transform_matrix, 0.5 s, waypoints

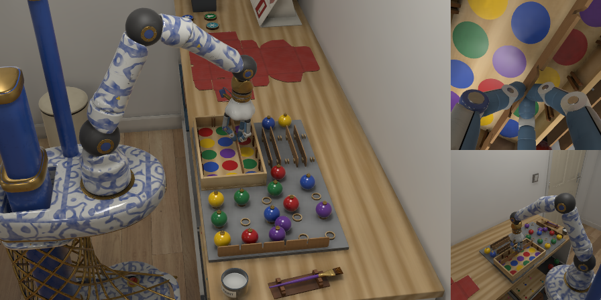R 464 112 83, -6 1 -100, 100 0 -6, 0, tips 0 -9 147, 5 5 146, -7 5 145. Base. Camera 254 -1313 1191, 9 77 -63, 99 -12 0
matrix: -0.001 0.998 -0.061 0.464 1.000 0.001 0.011 0.112 0.011 -0.061 -0.998 0.083; gripper: 0.000; thumb: 0.000 -0.009 0.147; index: 0.005 0.005 0.146; middle: -0.007 0.005 0.145
base: 0.000 0.000 0.000

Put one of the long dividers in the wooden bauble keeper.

matrix: 0.000 0.998 -0.060 0.465 1.000 0.001 0.011 0.112 0.011 -0.060 -0.998 0.069; thumb: 0.000 0.003 0.140; index: -0.005 -0.004 0.138; middle: 0.002 -0.001 0.139
